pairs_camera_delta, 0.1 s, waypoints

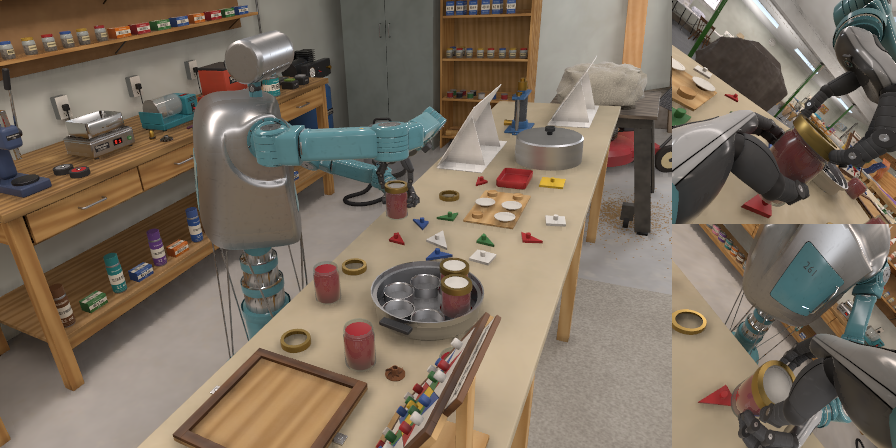R 190 -125 1676, 8 90 44, -95 -7 31, 66, tips 15 8 124, 24 89 126, 6 88 125. L 196 -70 1709, -32 52 -80, -94 -8 33, 63, tips 15 -7 125, 24 -85 125, 6 -85 125. Base. Camera 818, -8 -89 -44

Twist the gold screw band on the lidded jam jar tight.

R: position x=+0 y=-1 z=-1 rotation rx=+4.1 ry=+42.9 rz=+21.1 grip=-15 thumb thumb_x=+4 thumb_y=+36 thumb_z=-7 index index_x=-2 index_y=-19 index_z=-1 middle middle_x=+0 middle_y=-18 middle_z=-3 | L: position x=-1 y=+0 z=-1 rotation rx=-0.3 ry=-4.7 rz=-2.2 grip=-14 thumb thumb_x=+2 thumb_y=-35 thumb_z=-6 index index_x=-1 index_y=+18 index_z=-2 middle middle_x=-1 middle_y=+19 middle_z=-4 | base forward=+0 left=+0 turn_left=+0.0
